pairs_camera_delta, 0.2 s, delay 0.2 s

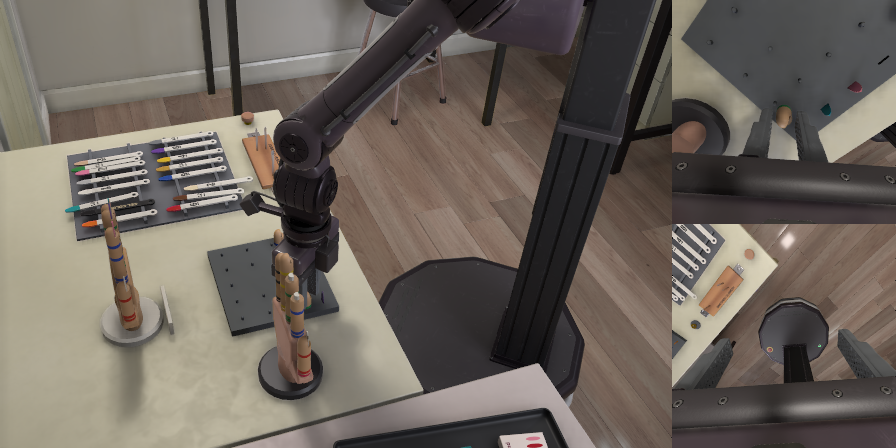R -48 -508 1315, -3 75 66, 37 -60 71, 110. L -45 104 1107, -3 75 66, 50 -56 66, 24. Base. Camera 1626, 3 -75 -66

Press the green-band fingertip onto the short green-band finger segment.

R: position x=+0 y=+0 z=+0 | L: position x=-1 y=+3 z=+3 rotation rx=-0.1 ry=-0.1 rz=+0.0 grip=-24 | base forward=+0 left=+0 turn_left=+0.0
